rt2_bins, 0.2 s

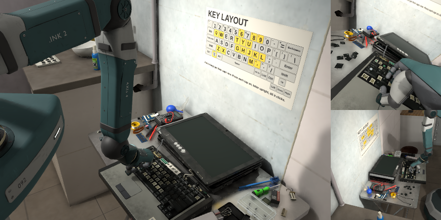R 259 381 35, -21 18 -96, 79 61 -6, 14, tips 17 26 107, 17 68 108, 6 43 74. Base. Camera 387 -313 695, -4 86 -51, 100 5 0

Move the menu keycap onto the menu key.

0 127 127 153 103 128 151 164 126 116 136 126 144 139 128 128 128 128 128 128
